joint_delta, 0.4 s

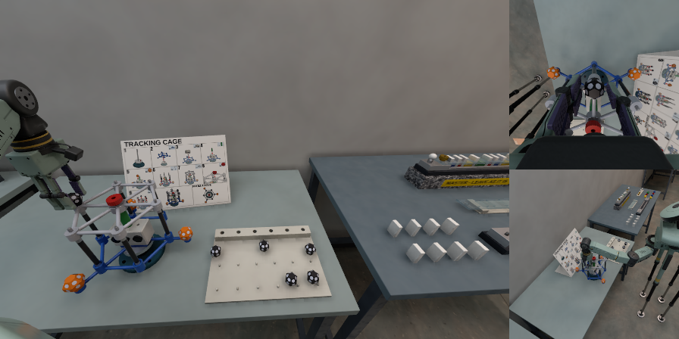R joints -67 109 79 60 79 109 105, 724 354 248, 0 0 -100, 98 -20 0, 43. Torso joints 619. Base. Camera 242 -22 580, 81 -21 -55, -25 -97 0

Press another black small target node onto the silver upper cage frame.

R516523494466493523511500 B500500500
